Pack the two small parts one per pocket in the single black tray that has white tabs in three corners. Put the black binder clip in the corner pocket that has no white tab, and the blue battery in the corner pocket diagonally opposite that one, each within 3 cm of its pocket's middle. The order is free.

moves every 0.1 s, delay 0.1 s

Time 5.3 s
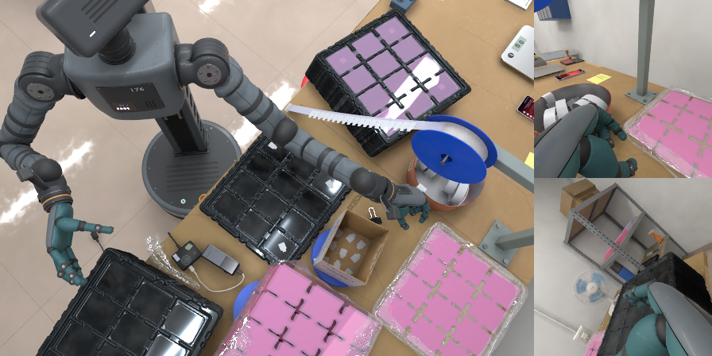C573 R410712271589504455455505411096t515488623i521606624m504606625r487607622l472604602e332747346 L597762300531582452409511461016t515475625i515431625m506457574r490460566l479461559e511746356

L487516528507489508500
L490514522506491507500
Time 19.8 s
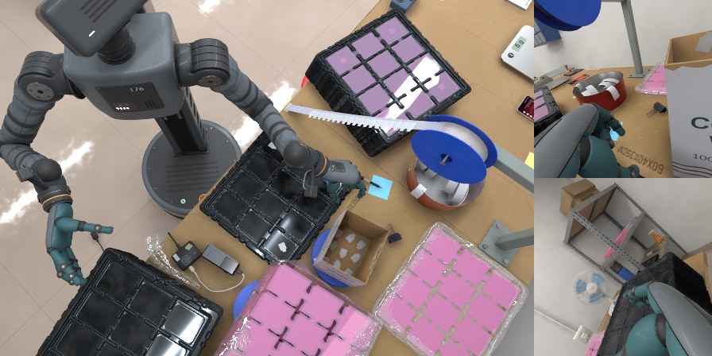C573 R410712271589504455455505411096t515488623i521606624m504606625r487607622l472604602e333747346 L560763312523590463403521490029t515484625i515422625m507457574r490460566l478461559e500759379

L543501473498508505500
L543504475495505506500
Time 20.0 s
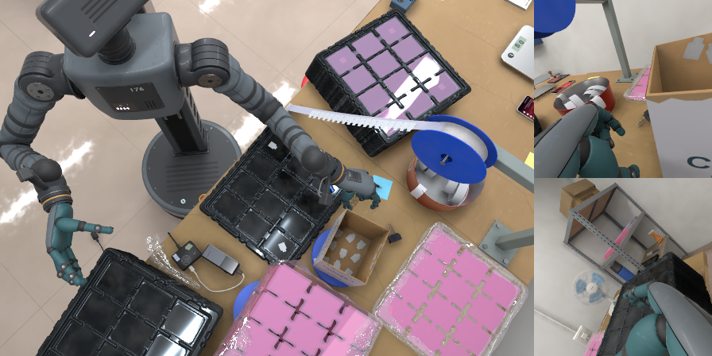C573 R410712271589504455455505411096t515488623i521606624m504606625r487607622l472604602e333747346 L569763305518591462402518498029t515484625i515422625m507457574r490460566l478461559e507755373

L541508478491502507500
L537512481487501508500
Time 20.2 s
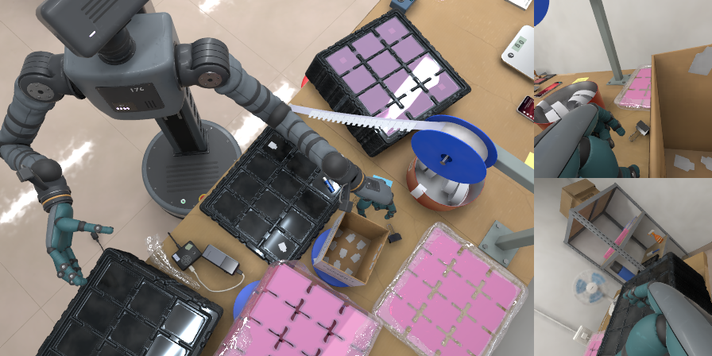C573 R410712271589504455455505411096t515488623i521606624m504606625r487607622l472604602e333747346 L578764300511590458401513500029t515484625i515422625m507457574r490460566l478461559e511751368

L528513486486500507500
L518511491487499506500
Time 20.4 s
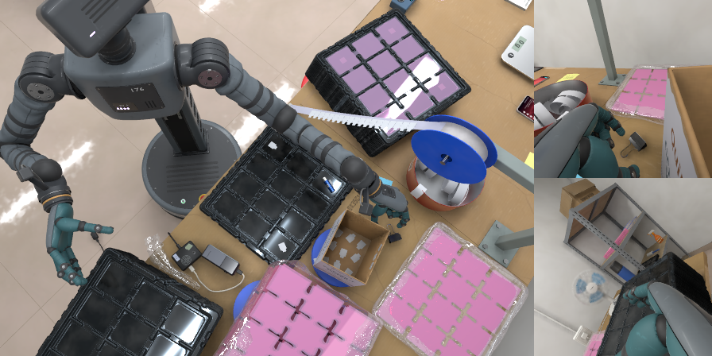C573 R410712271589504455455505411096t515488623i521606624m504606625r487607622l472604602e332747346 L586767295505586449400506500029t515484625i515422625m507457574r490460566l478461559e513748365

L508509494489498505500
L503506497491498503500
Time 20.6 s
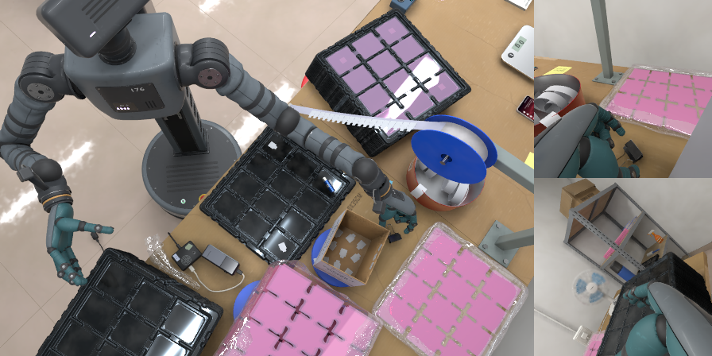C573 R410712271589504455455505411096t515488623i521606624m504606625r487607622l472604602e332747346 L589769293502581442400502499029t515484625i515422625m507457574r490460566l478461559e513747364

L500503499495499502500
hold
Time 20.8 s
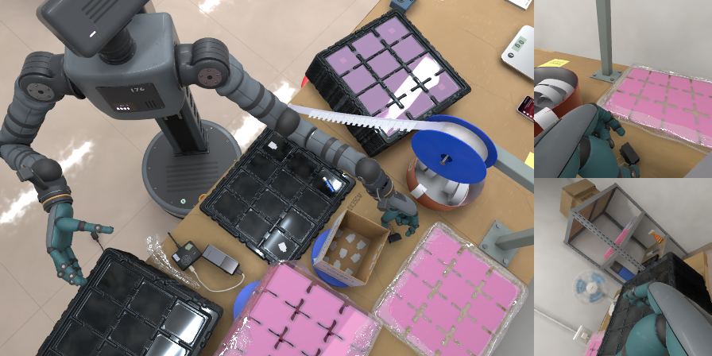C573 R410712271589504455455505411096t515488623i521606624m504606625r487607622l472604602e332747346 L589771292501578437400499498029t515484625i515422625m507457574r490460566l478461559e513748364

hold
hold
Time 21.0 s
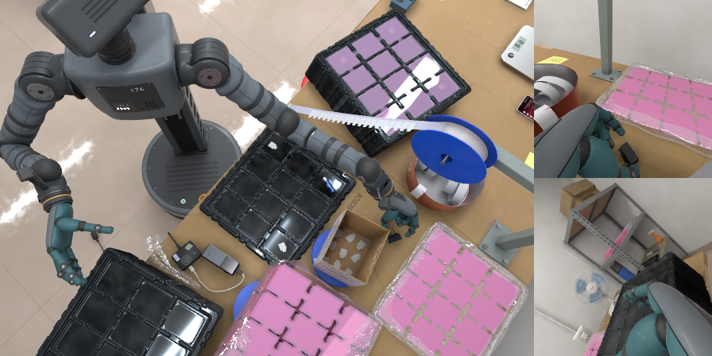C573 R410712271589504455455505411096t515488623i521606624m504606625r487607622l472604602e332747346 L589771292500578437400499498029t515484625i515422625m507457574r490460566l478461559e513748364

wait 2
L498500500500501500500
hold
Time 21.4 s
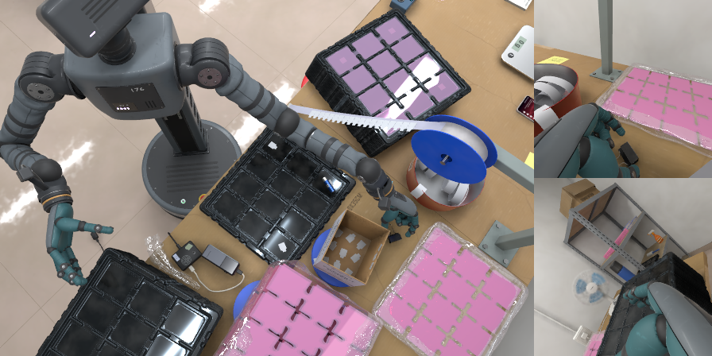C573 R410712271589504455455505411096t515488623i521606624m504606625r487607622l472604602e332747346 L589771292500578437400499499029t515484625i515422625m507457574r490460566l478461559e513748364

L499499501
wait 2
L500503501500499499500
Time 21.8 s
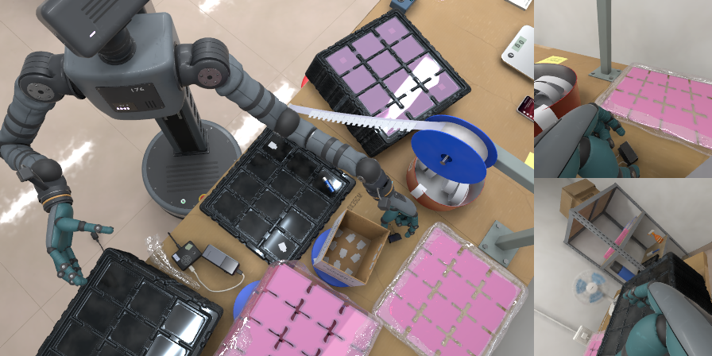C573 R410712271589504455455505411096t515488623i521606624m504606625r487607622l472604602e332747346 L589771292500578437400499499029t515484625i515422625m507457574r490460566l478461559e513748364

L501506500
L500509498
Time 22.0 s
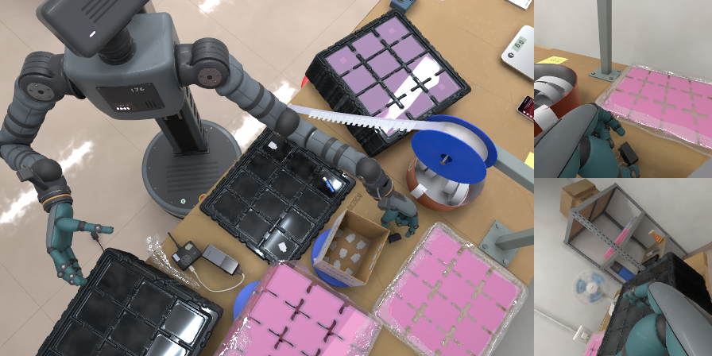C573 R410712271589504455455505411096t515488623i521606624m504606625r487607622l472604602e332747346 L589772292501578437400499498029t515484625i515422625m507457574r490460566l478461559e512748363

L500508497
L499508498
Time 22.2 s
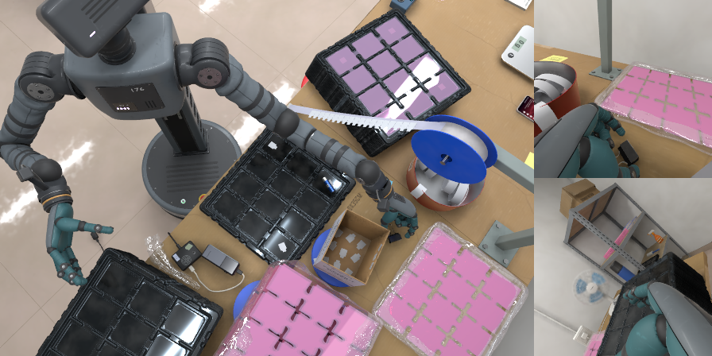C573 R410712271589504455455505411096t515488623i521606624m504606625r487607622l472604602e332747346 L589774291501578437400499498029t515484625i515422625m507457574r490460566l478461559e512748363

L499506499
hold
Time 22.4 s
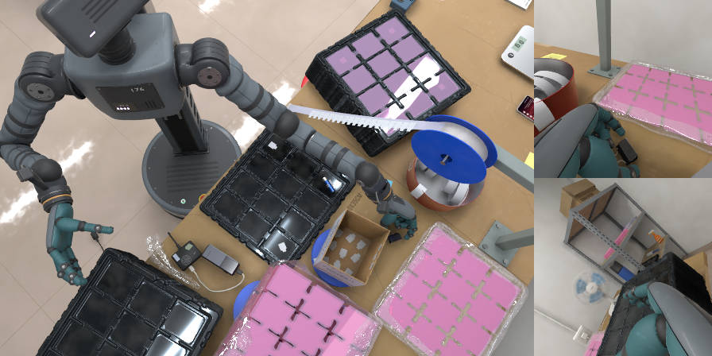C573 R410712271589504455455505411096t515488623i521606624m504606625r487607622l472604602e332747346 L589776291501578437400499498029t515484625i515422625m507457574r490460566l478461559e512748362

hold
Lt500495500i500503500
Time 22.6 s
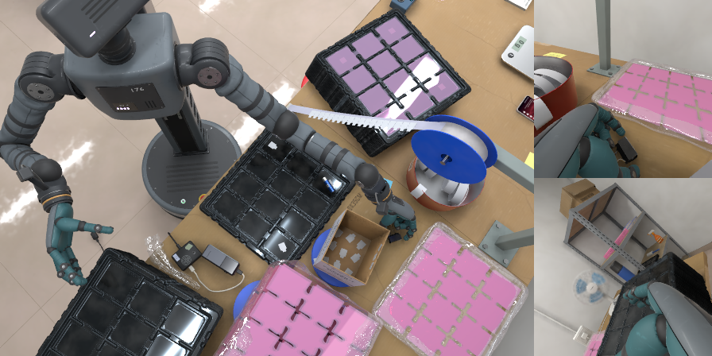C573 R410712271589504455455505411096t515488623i521606624m504606625r487607622l472604602e332747346 L590776291501578437400499498029t515484625i515422625m507457574r490460566l478461559e512748362

Lt500490500i500508500
Lt500486500i500512500
Li500512500
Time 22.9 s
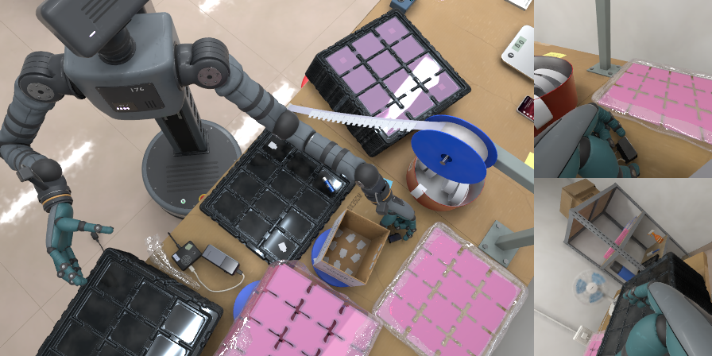C573 R410712271589504455455505411096t515488623i521606624m504606625r487607622l472604602e333747346 L590776291501578437400499498021t516478625i515427625m507457574r490460566l478461559e512748362

Lt499497499i500503499l501500500
Lt500494498i501507498m500500498r500500498l501500499
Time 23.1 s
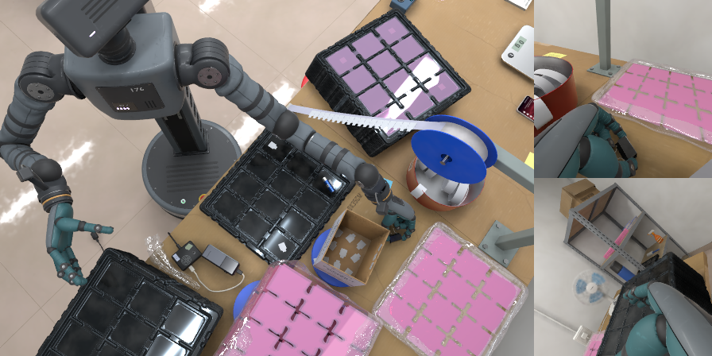C573 R410712271589504455455505411096t515488623i521606624m504606625r487607622l472604602e333747346 L590776291501578437400500498016t515475625i515430626m507457574r490460566l478461559e512748362

Lt501490497i502510497m500500497r500500497l501500497
Lt500494498i501506498m500500497
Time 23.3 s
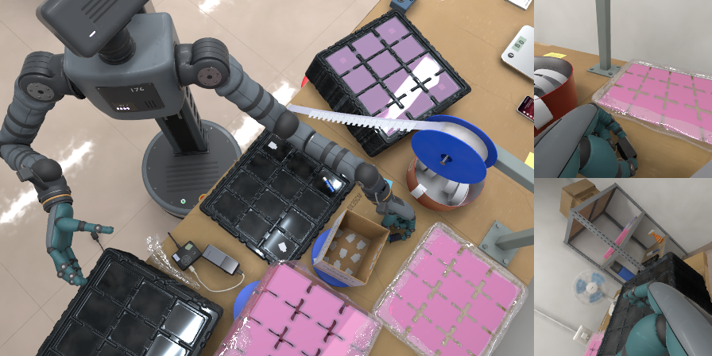C573 R410712271589504455455505411096t515488623i521606624m504606625r487607622l472604602e333747346 L590776290501578437400499498016t515475624i515430625m507457573r490460565l479461559e512748362

Lt500492498i501508498m500500497r500500497
L499496502m500500497r500500497l500500498
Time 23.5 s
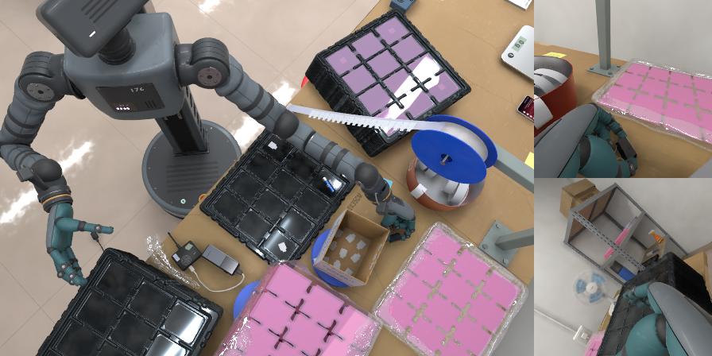C573 R410712271589504455455505411096t515488623i521606624m504606625r487607622l472604602e333747346 L590776291501578437400499498016t516474624i515430625m507457571r490460563l479461556e512748362

L499492503i501508499m500500497l500500498
L498487505m500500497r500500497l500499498
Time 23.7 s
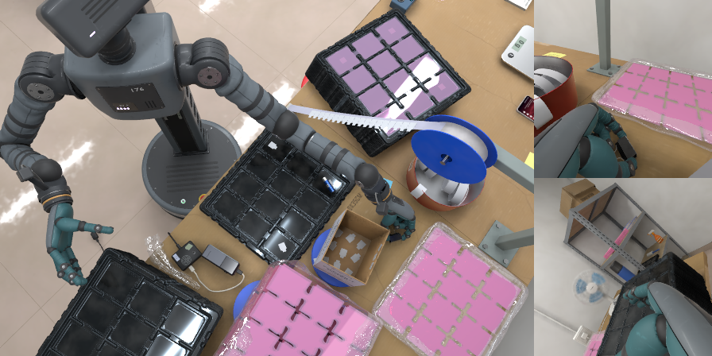C573 R410712271589504455455505411096t515488623i521606624m504606625r487607622l472604602e333747346 L589776291501578437400499498016t515474624i515430625m507457569r490460561l479460555e512748363

L497484506
L494483507t501493499m500500497r500499498l500499498
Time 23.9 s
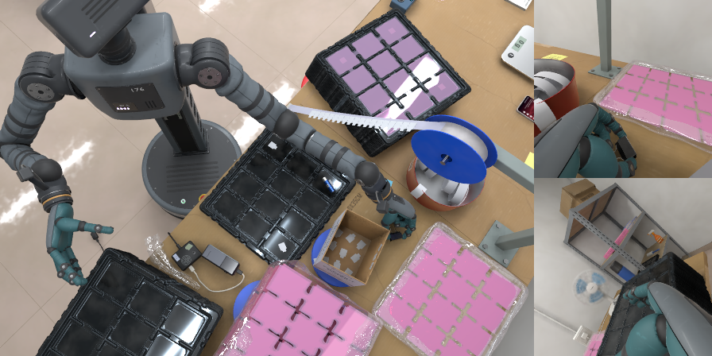C573 R410712271589504455455505411096t515488623i521606624m504606625r487607622l472604602e332747346 L589773292501578437400499498016t515474624i515430625m507457567r490460560l479460554e512748364

L492484507
L493491505
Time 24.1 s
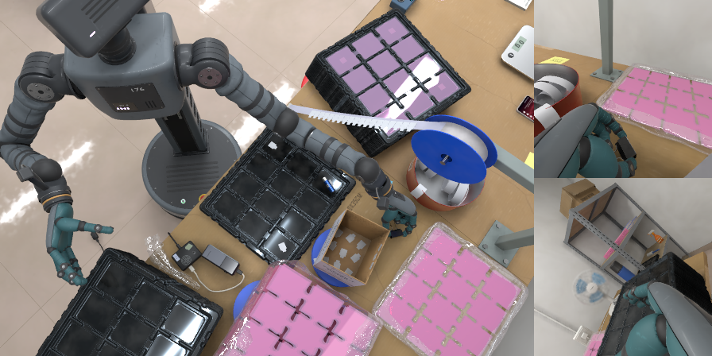C573 R410712271589503455455505411096t515488623i521606624m504606625r487607622l472604602e332747346 L588769293501578437400500498016t515474624i515430625m507457566r490459559l478459553e512749365

L497496502m500499499r500499498l500499499
hold
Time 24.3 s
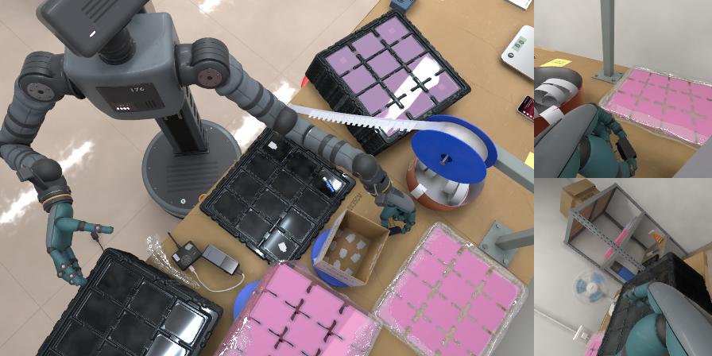C573 R410712271589503455455505411096t515488623i521606624m504606625r487607622l472604602e332747346 L587768294501578437400500498016t515475624i515431625m507457565r490459558l478459553e512749366

hold
hold
hold
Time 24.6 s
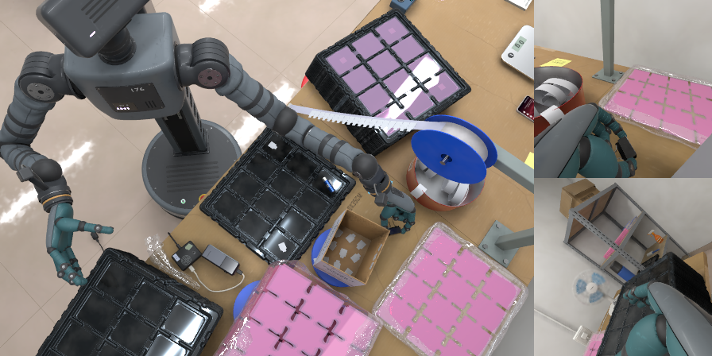C573 R410712271589504455455505411096t515488623i521606624m504606625r487607622l472604602e332747346 L587768294501578437400499498017t515475624i515431625m507456564r490458557l478458552e512749365

L500498501t502492499r499499500
hold
hold
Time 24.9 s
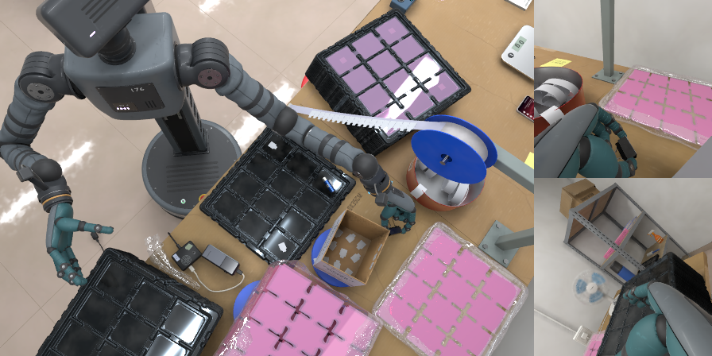C573 R410712271589504455455505411096t515488623i521606624m504606625r487607622l472604602e332747346 L587768294501578437400499498017t516474625i515430625m507456564r490458557l478458552e512749365

hold
L492495502503502498500
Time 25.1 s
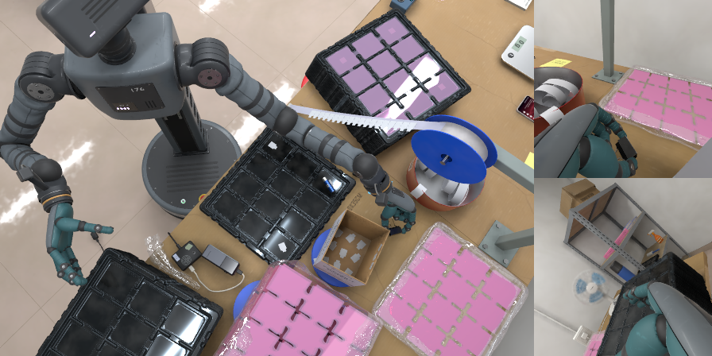C573 R410712271589504455455505411096t515488623i521606624m504606625r487607622l472604602e332747346 L587768294501578437400499498016t516474625i515430625m507456564r490458557l478458552e512749365

L484492505506504496500e499502510
L476492509509507494500
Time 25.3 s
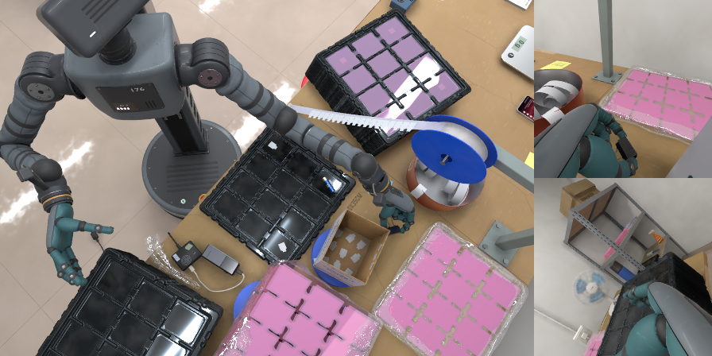C573 R410712271589504455455505411096t515488623i521606624m504606625r487607622l472604602e332747346 L584766295501580441400502501016t516474625i515430625m507456564r490458557l478458552e511750368

L469492513510510494500t501491498m500499499
L461494518510512495500t501489497i500510498r500499499l500500499
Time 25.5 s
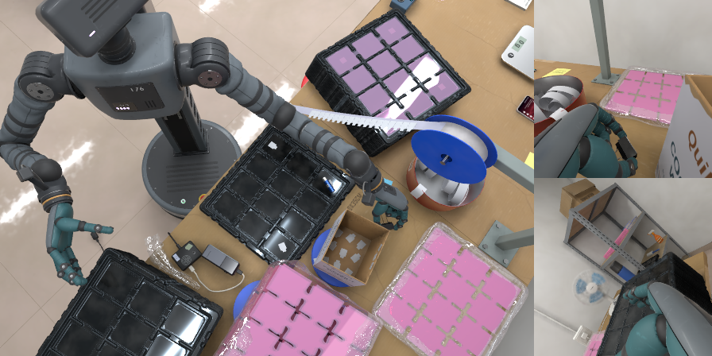C573 R410712271589504455455505411096t515488623i521606624m504606625r487607622l472604602e332747346 L580765297502584445400506506016t516474625i515430625m507456564r490458557l478458552e511750370

L455495523508513496500t501488497i501512497
L453496525506514498500t501487497i501514497
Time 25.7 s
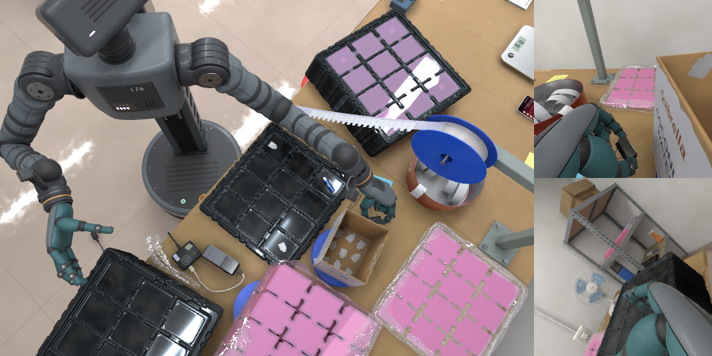C573 R410712271589504455455505411096t515488623i521606624m504606625r487607622l472604602e333747346 L568764303500588452402510518016t516473624i514430625m507455563r490457556l478458551e507754379

L452497524505515500500t501485496i502516496
L451497521503516502500t502484495i503517495
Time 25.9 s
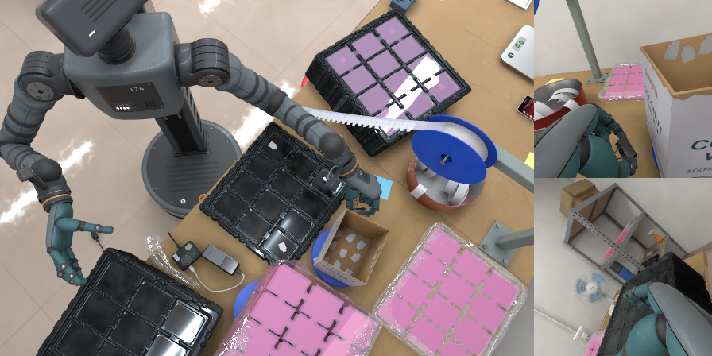C573 R410712271589503455455505411096t515488623i521606624m504606625r487607622l472604602e333747346 L560763307497589455404510526016t516473624i514431625m507455563r490457556l478458551e506755383

L450497518501516503500
L450497514499516504500
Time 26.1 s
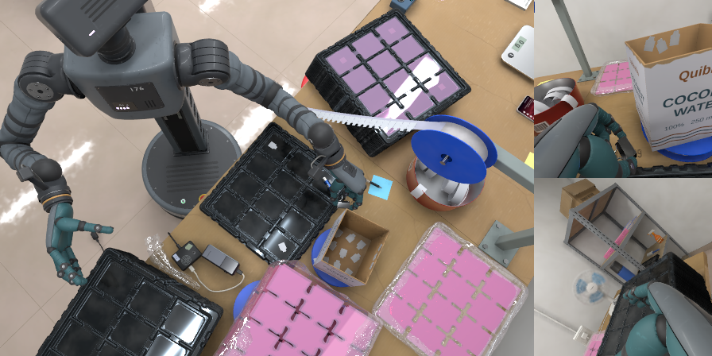C573 R410712271589503455455505411096t515488623i521606624m504606625r487607622l472604602e333747346 L547763312489590458409508540016t516474624i515431625m507455563r490457556l478458551e500757392

L449497510498517506500t501483496i502516496
L448497505498517507500e489501517
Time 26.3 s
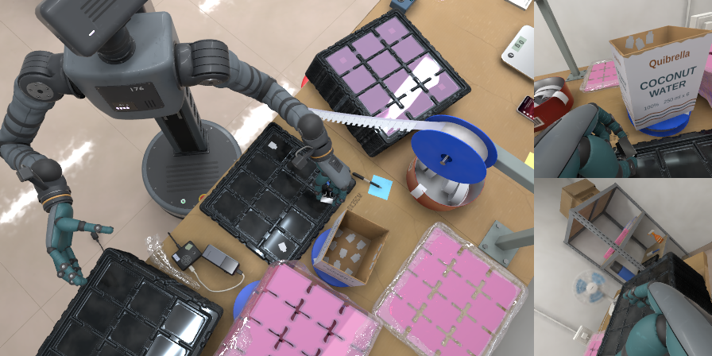C573 R410712271589503455455505411096t515488623i521606624m504606625r487607622l472604602e333747346 L535762315481589458414505551016t516474624i515431625m507455563r490457556l478458551e497758396

L448497501497517507500
L448499498497517507500
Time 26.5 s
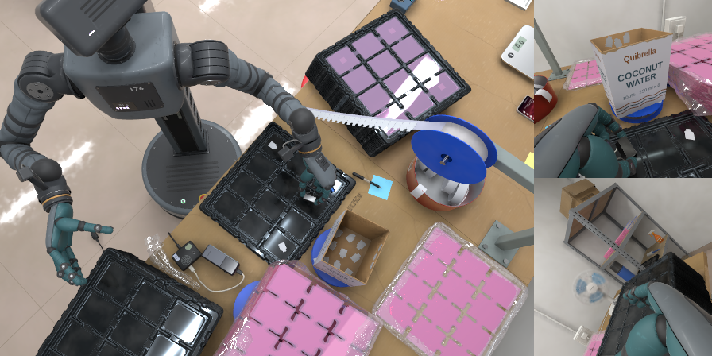C573 R410712271589503455455505411096t515488623i521606624m504606625r487607622l472604602e333747346 L524761315471587460421502561016t516473624i515431625m507455563r490457556l478458551e494758400

L448500496497517507500
L447502495497516507500
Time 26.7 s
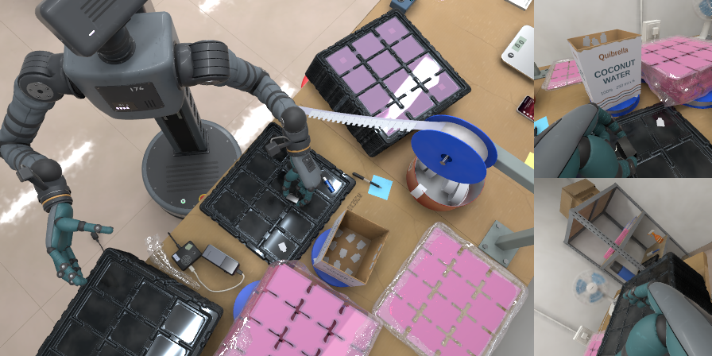C573 R410712271589503455455505411096t515488623i521606624m504606625r487607622l472604602e333747346 L512762314462585462429500570016t516473624i515431625m507455563r490457556l478458551e492759401

L448503494497515506500
L449506494497515505500t500487496i502514496m500500499
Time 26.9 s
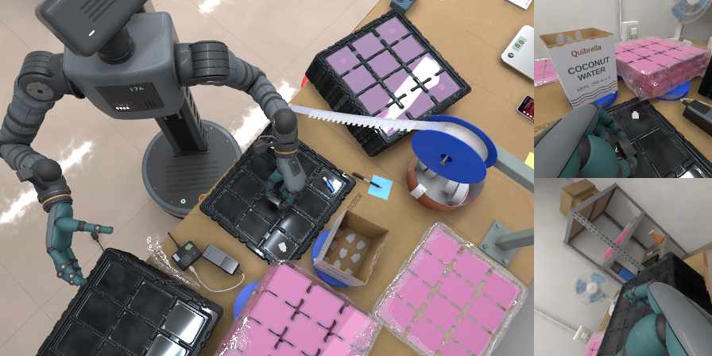C573 R410712271589503455455505411096t515488623i521606624m504606625r487607622l472604602e333747346 L500762313455582465437499578016t516473624i515431625m507455563r490457556l478458551e489759402

L450509495497515505500t501485496i503516496
L452512496498514504500t501484495i503517495
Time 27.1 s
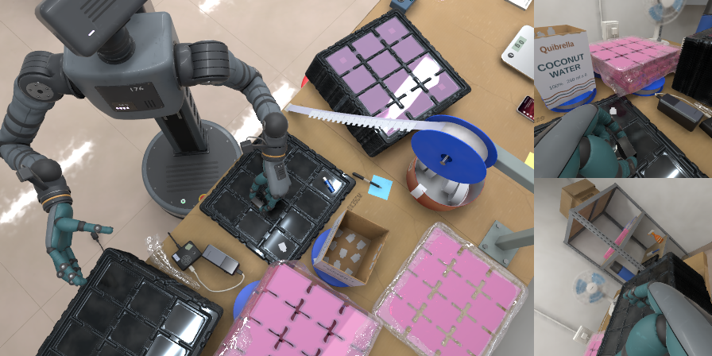C573 R410712271589503455455505411096t515488623i521606624m504606625r487607622l472604602e333747346 L492764312450580468444498583016t516473624i515431625m507455563r490457556l478458551e487760402

L456515497498513502500
L464517498498511501500e494498509
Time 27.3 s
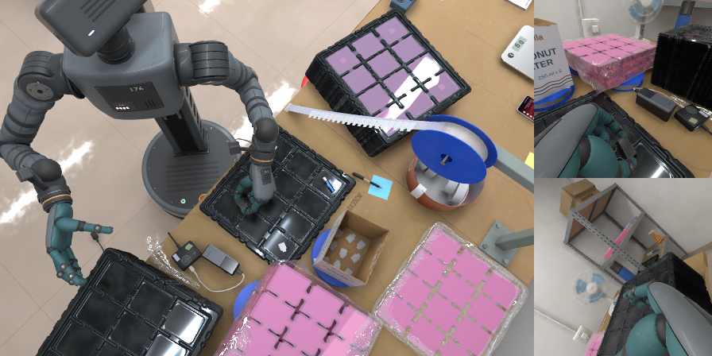C573 R410712271589503455455505411096t515488623i521606624m504606625r487607622l472604602e333747346 L479767311444578474456498590016t516473624i516431625m507455562r490457556l478458551e482761403

L473519500499508501500e500496511
L484518501499505501500
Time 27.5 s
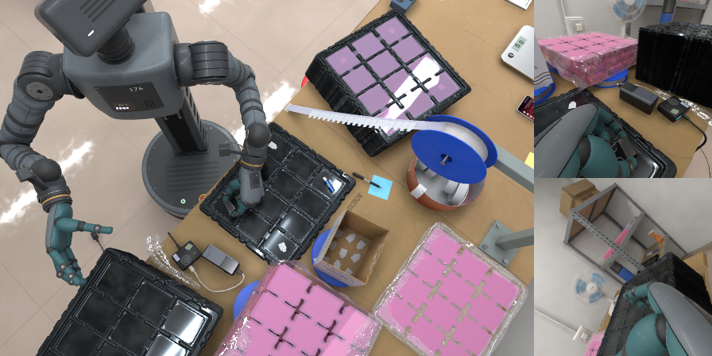C573 R409712271589503455455505411096t515488623i521606624m504606625r487607622l472604602e333747346 L472772311442578477462499592016t516474624i516431625m507455562r490457556l478458551e482760406

L493514501t501488497i501512497
L498508501t500496499i500504499
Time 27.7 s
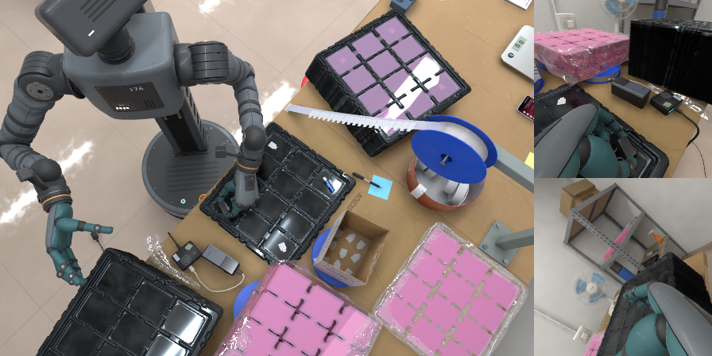C573 R410712271589503455455505411096t515488623i521606624m504606625r487607622l472604602e333747346 L470775311441577477463499593016t516474624i516431625m507455562r490457556l478458551e481760407

Lt500501500i500499500
Lt500501500
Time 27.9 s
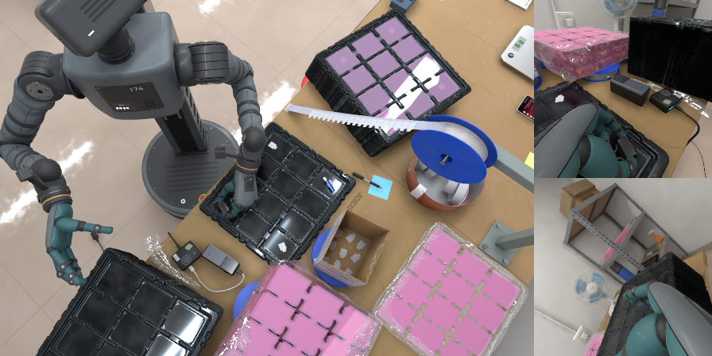C573 R410712271589503455455505411096t515488623i521606624m504606625r487607622l472604602e333747346 L470776311441577477463499593017t516475624i515430625m507455562r490457556l478458551e480759407

Lt500502500i500499500
L500500500t500502500i500498500
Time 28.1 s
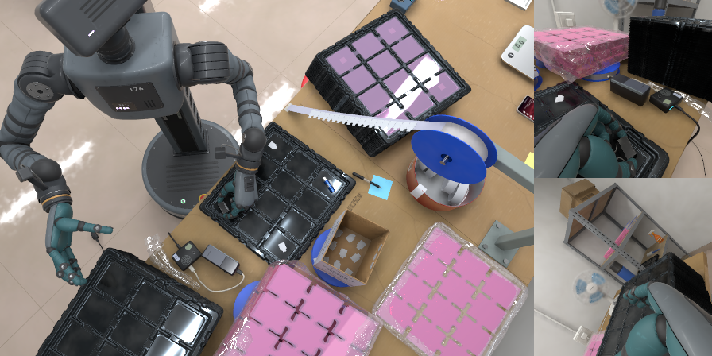C573 R410712271589503455455505411096t515488623i521606624m504606625r487607622l472604602e333747346 L470776311441577477463499593019t515476624i515429625m507455562r490457556l478458551e480759407

Lt500502500
L500500501t500502500m500500501
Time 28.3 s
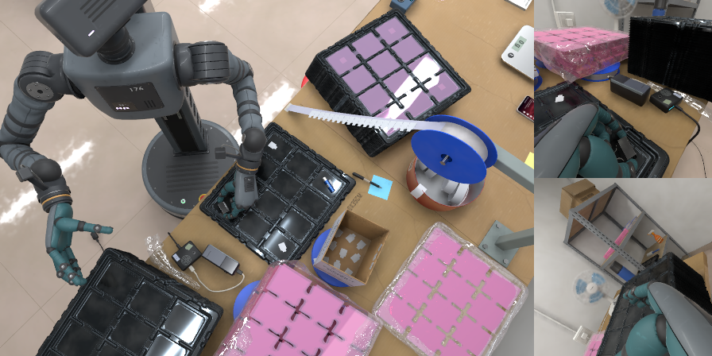C573 R410712271589503455455505411096t515488623i521606624m504606625r487607622l472604602e333747346 L470776311441577477463499593021t515477624i515428625m507455562r490457556l478458551e480760407

Lt500502500m500501505r500500503l500500502
Lt500502500m500501506r500502506l501502505
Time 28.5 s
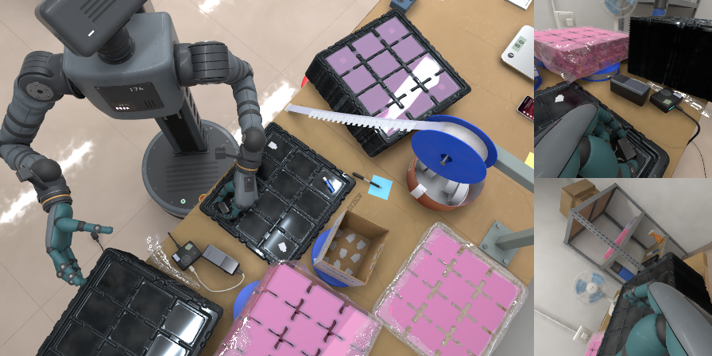C573 R410712271589503455455505411096t515488623i521606624m504606625r487607622l472604602e333747346 L470776311441577477463499593022t515478624i515427625m507455563r490457556l478458551e480760407

Lm500500506r500501504l501501503
Lm500500506r500502505l501502505
